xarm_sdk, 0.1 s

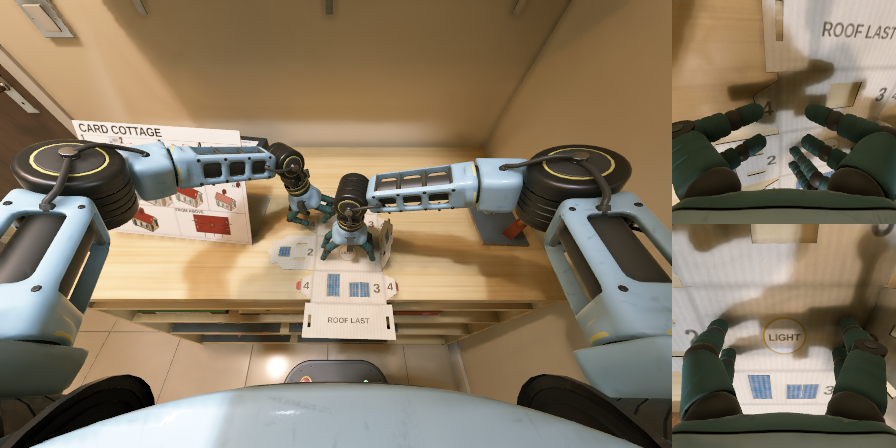R 426 -33 13, 0 0 -100, -2 -100 0, 112, tips 19 -66 131, 19 66 131, -19 66 131, -19 -66 131. L 524 56 26, 0 -26 -97, -2 -97 26, 35, tips 19 26 110, 19 -26 110, -19 -26 110, -19 26 110. Base. Head 0 54. Camera 123 0 555, 59 0 -81, 0 -100 0
right.set_servo_cartesian([425.8, -32.9, 12.9, 180.0, -0.1, -1.1])
right.set_gripper_position(850)
right.move_thumb(18.5, -66.0, 130.8)
right.move_index(18.6, 66.0, 130.9)
right.move_middle(-18.6, 66.1, 131.0)
right.move_ring(-18.6, -66.1, 130.9)
left.set_servo_cartesian([523.8, 55.8, 26.0, 165.1, -0.2, -0.9])
left.set_gripper_position(269)
left.move_thumb(18.6, 25.9, 110.4)
left.move_index(18.6, -25.6, 109.9)
left.move_middle(-18.6, -25.9, 110.2)
left.move_ring(-18.6, 26.0, 110.4)
base.move(0.0, 0.0, 0.0)
head.move(0.0, 53.9)

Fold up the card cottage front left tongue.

right.set_servo_cartesian([425.6, -33.9, 0.3, 179.8, 0.2, -1.1])
right.set_gripper_position(769)
right.move_thumb(18.6, -61.4, 133.1)
right.move_index(18.6, 55.3, 134.3)
right.move_middle(-18.6, 53.8, 135.0)
right.move_ring(-18.6, -57.0, 134.0)
left.set_servo_cartesian([461.1, 66.6, 28.4, 165.1, 0.3, -0.9])
left.move_thumb(18.6, 25.5, 109.9)
left.move_index(18.6, -26.2, 109.9)
left.move_middle(-18.6, -25.6, 109.7)
left.move_ring(-18.6, 26.0, 110.5)
base.move(0.0, 0.1, 0.0)
